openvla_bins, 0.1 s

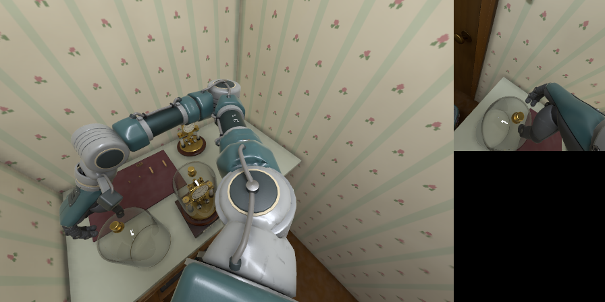R -306 180 384, 1 66 75, -79 47 -40, 47, tips 15 16 124, 23 77 126, 6 78 125, -10 40 66, -22 39 59. Base. Head -73 49. Camera 701, 0 -66 -75

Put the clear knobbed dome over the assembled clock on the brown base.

129 130 130 128 128 128 120 128 130 128 128 126 128 128 126 128 128 128 128 128 128 128 128 128 128 128 128
